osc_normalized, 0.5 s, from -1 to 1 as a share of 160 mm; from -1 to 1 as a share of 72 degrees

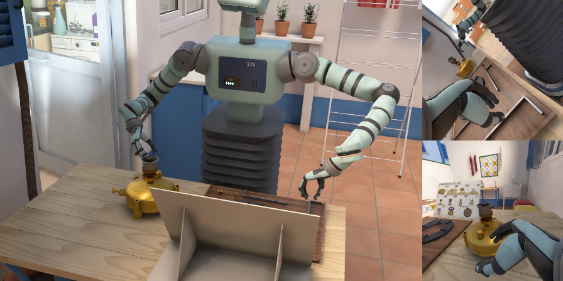R 373 -266 132, 7 74 -67, 100 -9 0, 50, tips 12 8 105, 18 71 105, 4 70 105. L 381 320 68, 7 0 -100, 0 100 0, 17, tips 13 -24 105, 18 -54 105, 4 -54 105. Base. Camera 1697 330 805, -89 -25 -39, -28 96 3

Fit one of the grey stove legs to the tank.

[0.000, 0.000, 0.000, 0.000, 0.000, 0.000, -0.23, 0.000, 0.000, 0.000, 0.000, 0.000, 0.000, 0.000, 0.000, 0.000, 0.003, -0.004, -0.061, 0.000, 0.000, 0.000, 0.57, 0.000, 0.000, 0.000, 0.000, 0.000, 0.000, 0.000, 0.000, 0.000, 0.000, 0.000, 0.000]
